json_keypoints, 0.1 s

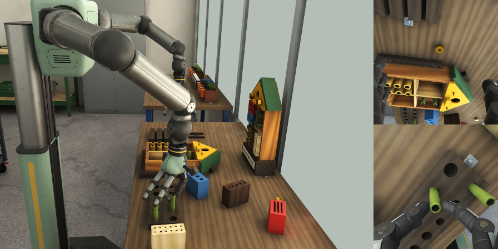R 441 -401 83, -7 -5 -100, -74 -67 8, 15, tips 0 -18 145, 23 101 131, 0 15 147, -23 103 129. L 504 198 181, 2 -30 -95, 100 6 0, 126, tips 0 75 145, 23 -74 147, 0 -74 147, -23 -74 147. Base. Camera 380 -1327 659, 10 94 -33, 100 -9 4
{"right": {"points": [449.4, -394.3, 202.9, 454.3, -389.1, 81.8, 428.5, -412.2, 84.8], "thumb": [0.0, -17.6, 144.9], "index": [23.0, 100.6, 131.0], "middle": [0.0, 14.9, 147.0], "ring": [-23.0, 102.7, 128.9]}, "left": {"points": [502.3, 234.6, 295.7, 577.1, 202.4, 181.2, 431.3, 193.7, 181.6], "thumb": [0.0, 75.4, 144.8], "index": [23.0, -74.0, 147.0], "middle": [0.0, -74.5, 146.9], "ring": [-23.0, -74.0, 146.8]}, "base": [0.0, 0.0, 0.000]}

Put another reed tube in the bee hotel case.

{"right": {"points": [449.1, -394.5, 202.9, 448.5, -394.1, 82.5, 433.7, -407.5, 84.2], "thumb": [0.0, -12.6, 144.9], "index": [23.0, 102.9, 129.1], "middle": [0.0, 8.9, 147.0], "ring": [-23.0, 103.1, 128.5]}, "left": {"points": [502.0, 234.5, 295.8, 576.8, 202.3, 181.3, 431.0, 193.7, 181.7], "thumb": [0.0, 75.8, 144.6], "index": [23.0, -73.3, 147.2], "middle": [0.0, -74.3, 146.9], "ring": [-23.0, -73.9, 146.9]}, "base": [0.0, -0.1, 0.000]}
